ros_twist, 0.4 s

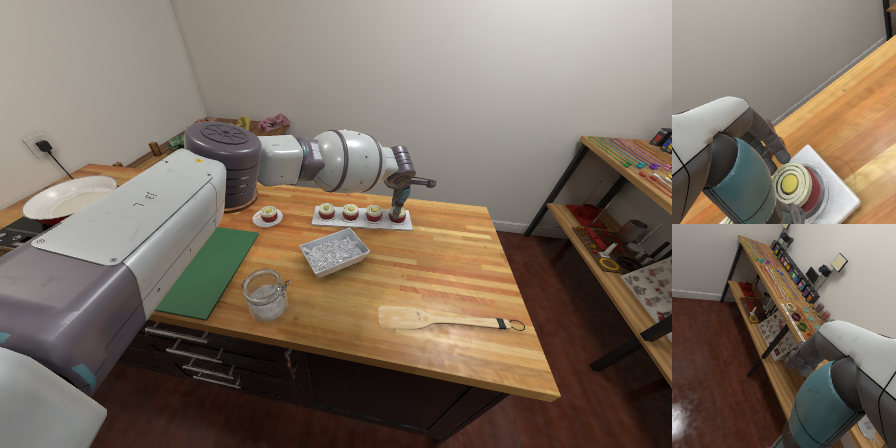R 422 -585 1307, 0 0 -100, 69 -72 0, 119, tips 21 -14 152, 30 130 154, 6 130 155. L 910 -51 959, -1 0 -100, -99 10 1, 50, tips 21 -21 154, 30 -94 155, 6 -89 155. Base. Head 12 41. Camera 149 17 1525, 74 15 -66, 20 -98 0

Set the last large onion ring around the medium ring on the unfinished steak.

right_twist: {linear: {x: 0.000, y: 0.000, z: 0.000}, angular: {x: 0.00, y: 0.00, z: 0.00}}
right_gripper: {position: 0.119}
right_thumb: {thumb_x: 0.000, thumb_y: 0.000, thumb_z: 0.000}
right_index: {index_x: 0.000, index_y: 0.000, index_z: 0.000}
right_middle: {middle_x: 0.000, middle_y: 0.000, middle_z: 0.000}
left_twist: {linear: {x: 0.000, y: 0.000, z: 0.039}, angular: {x: 0.00, y: 0.00, z: 0.00}}
left_gripper: {position: 0.061}
left_thumb: {thumb_x: -0.001, thumb_y: 0.019, thumb_z: -0.001}
left_index: {index_x: 0.000, index_y: -0.018, index_z: 0.000}
left_middle: {middle_x: 0.000, middle_y: -0.021, middle_z: 0.000}
cmd_vel: {linear: {x: 0.000, y: 0.000}, angular: {z: 0.000}}
head: {pan: 0.00, tilt: 0.00}
